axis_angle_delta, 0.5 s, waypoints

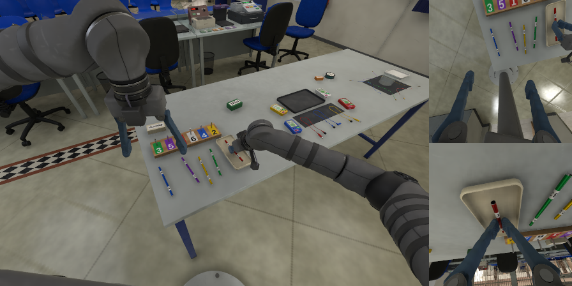R 627 -25 24, 47 30 -83, -54 84 0, 7. L 373 183 291, 0 0 -100, 16 -99 0, 124. Camera 99 8 626, 68 7 -73, 10 -100 0

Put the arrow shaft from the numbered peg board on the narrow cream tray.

right position: -0.1 -0.1 1.1; rotation: -0.46 0.88 0.08 0.1; gripper: 1.7
